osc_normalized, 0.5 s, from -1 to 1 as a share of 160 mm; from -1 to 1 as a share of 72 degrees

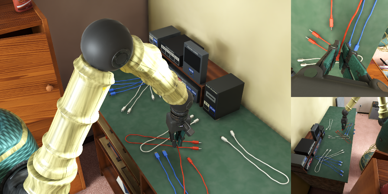R 605 -338 913, 7 10 -99, -80 60 0, 10. Base. Camera -175 -829 1862, 61 50 -62, 62 -79 -3

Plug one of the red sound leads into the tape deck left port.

[0.003, 0.008, 0.003, 0.000, 0.000, 0.000, 1.00, 0.000, 0.000, 0.215]
